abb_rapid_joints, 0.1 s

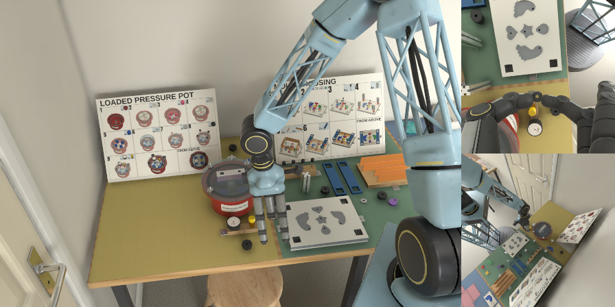R joints 51 38 38 129 -52 39 -91, 481 -179 109, -16 -8 -98, -49 87 0, 13, tips 0 -20 158, 30 115 165, 0 15 160, -30 109 169. Torso joints 559. Camera 137 536 974, 43 -64 -64, -85 -53 -4
MoveAbsJ [51.2,38.2,38.3,129.3,-51.9,39.4,-90.7], vmax, fine, tool0;
g_MoveTo 12.5;
Set_thumb [0.0,-20.5,157.7];
Set_index [30.3,115.3,165.0];
Set_middle [0.0,15.4,159.6];
Set_ring [-30.3,109.4,168.6];
Set_torso [559.3];

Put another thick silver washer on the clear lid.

MoveAbsJ [52.5,39.5,39.2,119.7,-43.5,46.1,-91.2], vmax, fine, tool0;
g_MoveTo 0.0;
Set_thumb [0.0,-17.5,156.7];
Set_index [30.3,114.3,166.0];
Set_middle [0.0,11.4,158.5];
Set_ring [-30.3,106.4,170.6];
